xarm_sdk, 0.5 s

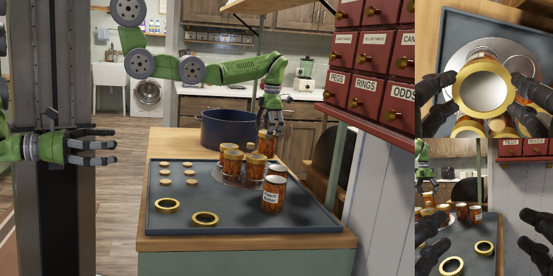R 446 34 235, 31 95 1, 95 -31 1, 80, tips 18 -48 146, 18 48 146, -18 48 146, -18 -49 147. L 293 693 170, 0 1 -100, 97 -25 0, 56, tips 18 36 146, 18 -37 146, -18 -35 146, -18 34 146. Base. Camera 1211 -228 485, -79 55 -27, 56 83 7
right.set_servo_cartesian([445.5, 33.7, 235.4, 48.3, -89.2, -156.2])
right.set_gripper_position(542)
right.move_thumb(18.2, -48.4, 146.2)
right.move_index(18.4, 48.0, 146.2)
right.move_middle(-18.4, 48.4, 146.3)
right.move_ring(-18.4, -48.9, 146.5)
left.set_servo_cartesian([293.1, 692.8, 170.3, 180.0, -0.6, 75.8])
left.set_gripper_position(379)
left.move_thumb(18.5, 35.7, 145.9)
left.move_index(18.4, -36.5, 146.2)
left.move_middle(-18.4, -34.7, 146.2)
left.move_ring(-18.4, 34.0, 145.9)
base.move(0.0, 0.0, 0.0)

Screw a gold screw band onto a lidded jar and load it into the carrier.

right.set_servo_cartesian([445.8, 32.9, 236.1, 46.3, -89.2, -154.3])
right.set_gripper_position(544)
right.move_thumb(18.2, -48.3, 146.2)
right.move_index(18.4, 48.3, 146.2)
right.move_middle(-18.4, 48.8, 146.1)
right.move_ring(-18.4, -48.6, 146.5)
left.set_servo_cartesian([291.2, 689.2, 154.4, 179.8, -0.1, 76.3])
left.set_gripper_position(280)
left.move_thumb(18.4, 8.9, 138.5)
left.move_index(23.4, 1.4, 133.3)
left.move_middle(-14.4, 3.1, 132.2)
left.move_ring(-14.4, -3.3, 133.0)
base.move(0.1, 0.0, 0.0)
